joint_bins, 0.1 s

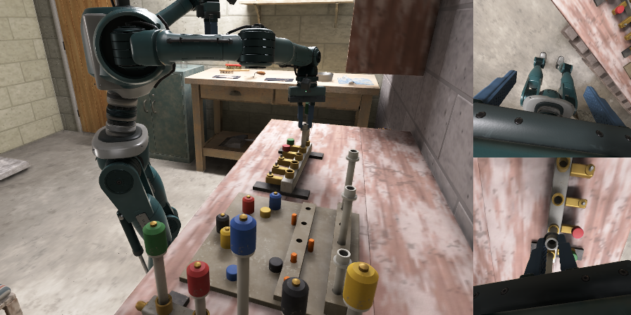R joints 91 28 -101 72 -91 87 -31, 557 -198 144, -2 -14 -99, -96 27 -1, 19. L joints 121 28 -81 114 -55 98 -89, 301 59 389, 0 0 -100, 0 -100 0, 110. Torso joints 479. Base. Camera 96 -1094 458, 23 89 -40, 97 -25 0

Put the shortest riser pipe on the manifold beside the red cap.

126 128 127 127 127 126 128 0 128 128 128 128 128 128 128 255 128 128 128 128
